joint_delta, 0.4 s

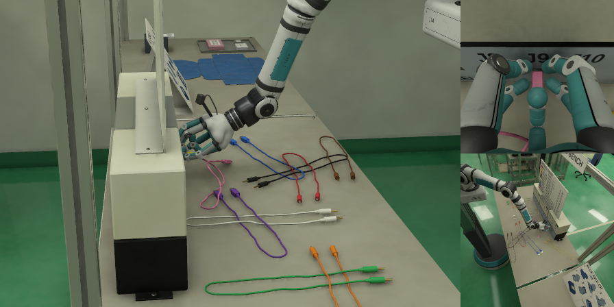R joints 36 91 67 129 43 -14, 718 -311 67, 86 3 -51, -40 -58 -71, 29, tips 0 -25 147, 23 -8 147, 13 16 146, 13 -17 93, -18 -7 143. Torso joints 970. Base. Camera 814 1445 716, -12 -93 -35, -99 13 0

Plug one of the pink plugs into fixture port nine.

R499490510494484503500t500500500i500500500m500500501r500500500l500500502 B500500500
